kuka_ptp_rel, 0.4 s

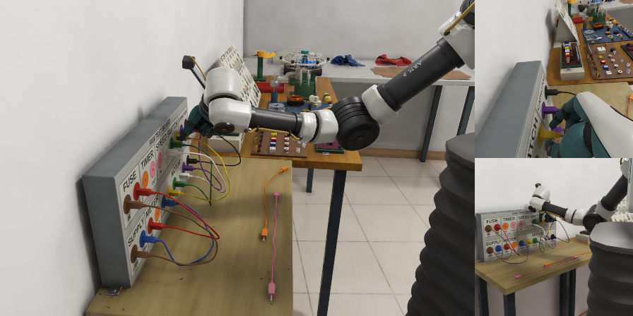R joints 28 29 75 -19 -92 137, 501 -594 177, 57 -37 -74, -68 -71 -17, 8, tips 10 31 123, 16 64 125, 7 44 64, -10 42 57, -22 41 52. Torso joints 396. Base. Camera 753 303 532, -37 -83 -42, -91 41 0

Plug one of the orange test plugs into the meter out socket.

PTP_REL {A1 -17.14, A2 6.95, A3 22.73, A4 7.43, A5 -3.17, A6 0.54}
GRIP(11.8)
SET_thumb({thumb_x 2.2, thumb_y 0.0, thumb_z 0.6})
SET_index({index_x 0.2, index_y -1.0, index_z 0.2})
SET_middle({middle_x -0.4, middle_y -0.3, middle_z 4.8})
SET_ring({ring_x 0.1, ring_y -0.4, ring_z 3.7})
SET_little({little_x 0.8, little_y -1.2, little_z 3.8})
